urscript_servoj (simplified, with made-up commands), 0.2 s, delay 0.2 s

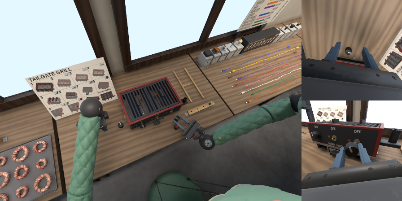R joints 40 53 -106 121 -74 -65 -77, 525 -121 90, 90 44 3, 42 -88 25, 35. L joints 17 30 -19 113 37 -116 -60, 657 290 132, 0 0 -100, 100 -1 0, 60. Torso joints 909. Base. Camera 330 186 905, 41 -23 -88, -41 -91 4
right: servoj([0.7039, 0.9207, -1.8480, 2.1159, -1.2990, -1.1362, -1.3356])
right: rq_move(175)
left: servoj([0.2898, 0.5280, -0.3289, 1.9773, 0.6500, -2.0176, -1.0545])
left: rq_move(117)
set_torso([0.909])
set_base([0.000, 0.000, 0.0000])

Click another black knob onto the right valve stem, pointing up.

right: servoj([0.5649, 0.7765, -1.7006, 2.1024, -1.1223, -1.4890, -1.2444])
right: rq_move(255)
left: servoj([0.2907, 0.5275, -0.3288, 1.9766, 0.6494, -2.0181, -1.0554])
set_base([0.000, 0.000, -0.0002])
